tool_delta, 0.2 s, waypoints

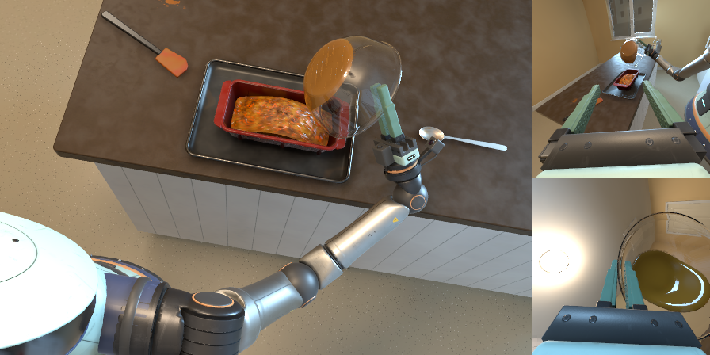R 253 798 483, -39 -66 64, -36 75 55, 10. L -420 761 426, 94 16 29, 29 3 -96, 80. Camera 1995, 6 93 36, 100 -6 0

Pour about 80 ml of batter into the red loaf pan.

R503497498506502502490 L500500499500500500500
